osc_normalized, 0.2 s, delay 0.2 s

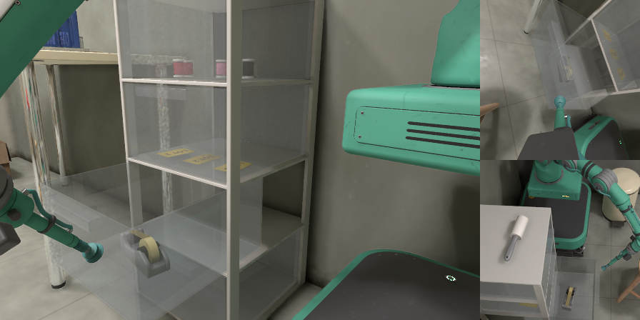R 510 373 392, 26 -64 -73, -7 -76 64, 40. Camera 7 581 684, 64 -72 -26, -75 -67 1

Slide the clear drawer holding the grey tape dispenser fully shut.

[0.003, -0.035, 0.003, 0.000, 0.000, 0.000, -1.00]
